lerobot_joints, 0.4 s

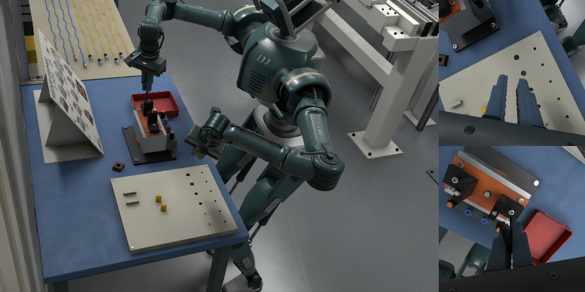R joints 95 30 -81 98 -84 100 -154, 450 -95 191, 0 0 -100, 70 -72 0, 5. L joints 95 75 -92 122 113 -72 -86, 369 220 156, 0 -48 -88, -77 57 -31, 14. Torso joints 413. Base. Camera 821 1250 1155, -34 -68 -65, -93 34 13
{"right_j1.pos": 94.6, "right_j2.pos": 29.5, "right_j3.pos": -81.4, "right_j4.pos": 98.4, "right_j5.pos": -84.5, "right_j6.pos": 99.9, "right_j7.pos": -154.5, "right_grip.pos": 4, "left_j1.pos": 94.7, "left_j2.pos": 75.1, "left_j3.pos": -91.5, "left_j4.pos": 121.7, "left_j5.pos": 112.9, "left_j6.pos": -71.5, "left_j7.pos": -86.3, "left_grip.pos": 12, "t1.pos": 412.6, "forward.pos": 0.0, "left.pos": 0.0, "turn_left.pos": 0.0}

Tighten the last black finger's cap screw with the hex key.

{"right_j1.pos": 93.7, "right_j2.pos": 29.9, "right_j3.pos": -82.2, "right_j4.pos": 99.0, "right_j5.pos": -85.5, "right_j6.pos": 98.8, "right_j7.pos": -155.2, "right_grip.pos": 0, "left_j1.pos": 94.7, "left_j2.pos": 75.1, "left_j3.pos": -91.5, "left_j4.pos": 121.7, "left_j5.pos": 112.9, "left_j6.pos": -71.6, "left_j7.pos": -86.3, "left_grip.pos": 12, "t1.pos": 412.5, "forward.pos": -0.1, "left.pos": -0.1, "turn_left.pos": 0.0}
